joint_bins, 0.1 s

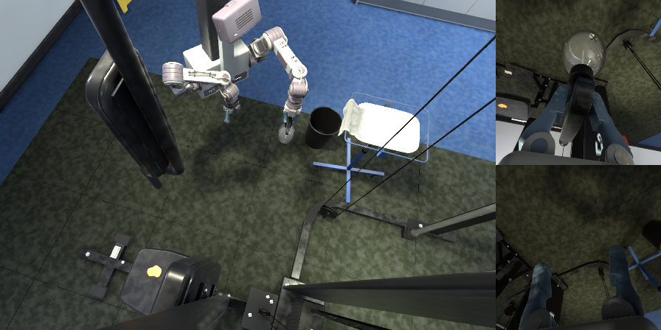R joints 155 17 62 126 46 -47 -6, 263 -76 316, 0 0 -100, -47 88 0, 72. L joints 151 -6 0 74 -31 -63 -12, 479 118 395, 17 -16 -97, 70 71 0, 19. Torso joints 245. Base. Camera 978 -464 1526, -33 24 -92, 53 85 3

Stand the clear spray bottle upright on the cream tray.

128 129 128 129 128 128 129 255 129 128 128 130 128 129 128 0 128 129 128 129
